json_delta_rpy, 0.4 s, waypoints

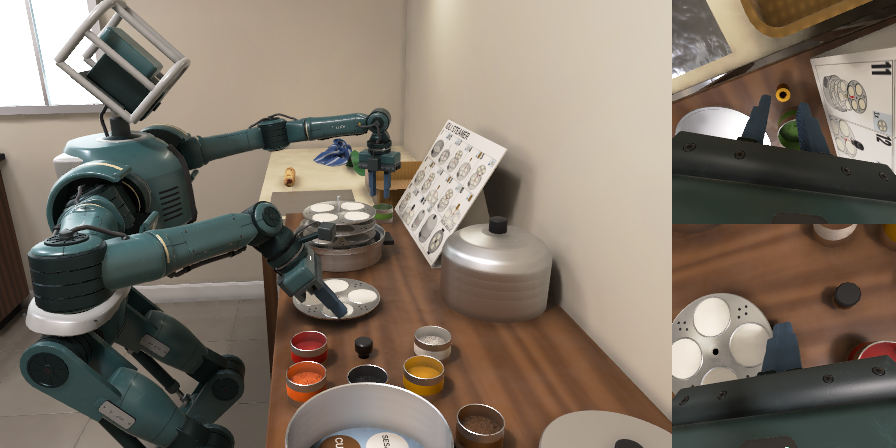R 465 -314 864, 62 0 -79, 0 -100 0, 0. L 621 323 886, 3 4 -100, 84 -54 0, 32. Base. Camera 423 -1134 1315, 4 94 -34, 100 -5 -2

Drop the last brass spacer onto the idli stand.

{"right": {"position": {"x": 0.1, "y": 0.1, "z": 0.0}}, "left": {"position": {"x": -0.5, "y": 1.6, "z": -50.4}}, "base": {"forward": -0.1, "left": -0.2, "turn_left": 0.0}}
